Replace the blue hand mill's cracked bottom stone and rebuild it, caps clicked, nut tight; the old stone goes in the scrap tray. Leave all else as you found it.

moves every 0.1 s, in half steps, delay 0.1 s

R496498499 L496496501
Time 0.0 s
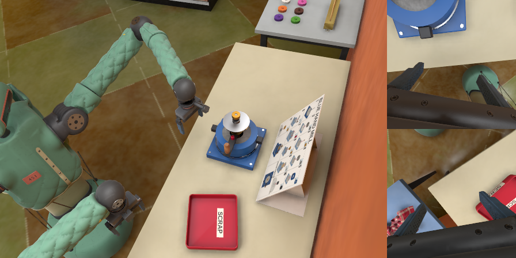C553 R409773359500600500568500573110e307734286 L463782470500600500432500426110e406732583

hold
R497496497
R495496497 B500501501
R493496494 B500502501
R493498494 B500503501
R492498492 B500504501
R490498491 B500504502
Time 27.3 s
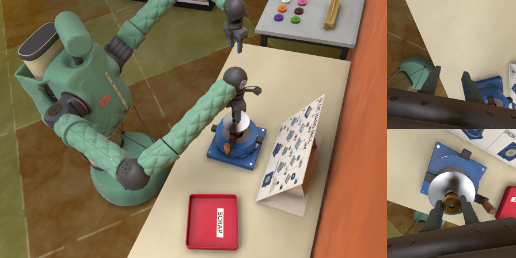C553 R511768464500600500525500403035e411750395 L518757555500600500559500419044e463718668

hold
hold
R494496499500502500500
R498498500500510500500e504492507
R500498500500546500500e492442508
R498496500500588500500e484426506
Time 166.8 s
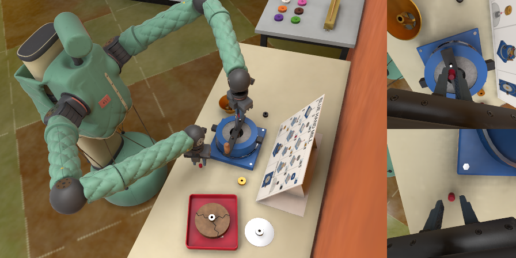C553 R468814438500600500599500485034e366729368 L516781475501600500560499420015e485715598

hold
R500496502
hold
hold
L498504501
L498516501502500500500
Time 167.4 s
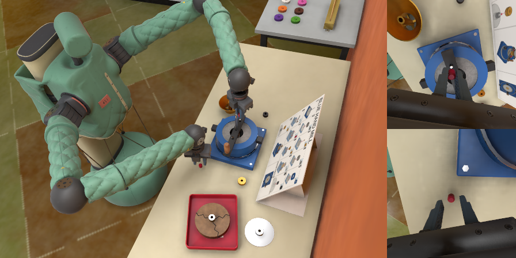C553 R468814438500600500599500485034e366729369 L516781476501600500560499420015e485715599

L498524501
L500526500
L500522502
L498518501e507516487
L497510503e505510487
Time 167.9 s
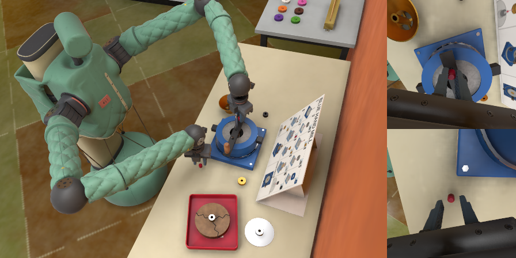C553 R468814438500600500599500485034e366729369 L516788475500600501560500420015e486718598

hold
hold
R500512502 L500512502
R500524502 L498518501
R498528501 L498524501
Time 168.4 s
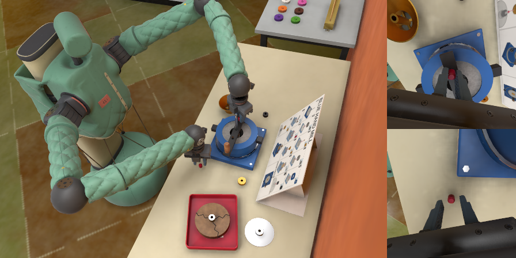C553 R468816439500600500599500485034e367729369 L516789476501600501560500420015e486718598

R498524501500498500466e519510507 L500518502
R498514501e515506506 L498520501
Re512508503 L498522500
L498524500
L498522500
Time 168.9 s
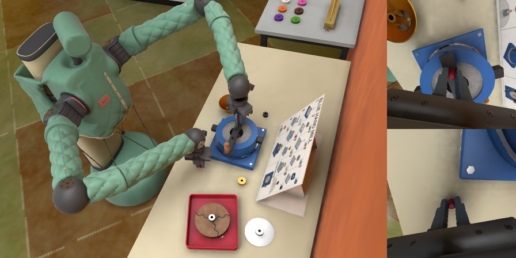C553 R468821439500600500599500486015e368731369 L516791476501600501560500420015e487719598

L498514500
L498504500
L498496500
L498490501
L498490501
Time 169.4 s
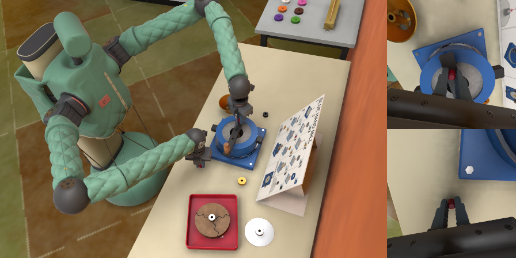C553 R468821439500600500599500486015e368731369 L516791476500600501560501420015e487719598

hold
hold
L497496503
hold
hold
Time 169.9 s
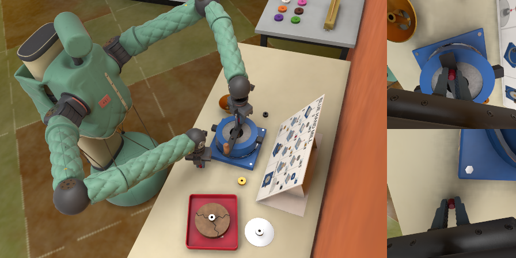C553 R468821438500600500599500486015e368731369 L516791476501600501560500420015e487719598

hold
L500496502500500500519
hold
hold
hold
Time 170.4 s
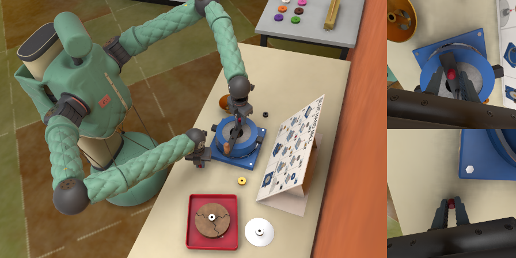C553 R468821438500600500599500486015e368731369 L516790476501600501560500420034e486719598

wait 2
L497492503
L497480503
L497464503
L499450504
R500494502 L497450514
